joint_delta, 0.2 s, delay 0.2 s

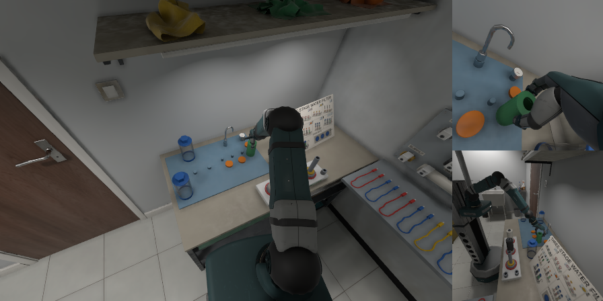R joints 12 59 83 1 0, 720 -126 106, 0 0 -100, 98 -21 0, 47, tips 16 15 124, 24 76 125, 6 77 125. Torso joints 704. Base. Head -10 49. Camera 17 159 893, 65 -11 -75, -17 -98 0

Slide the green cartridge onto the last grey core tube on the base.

R506462521516502485t501520496i499488498m500488497 B500500500
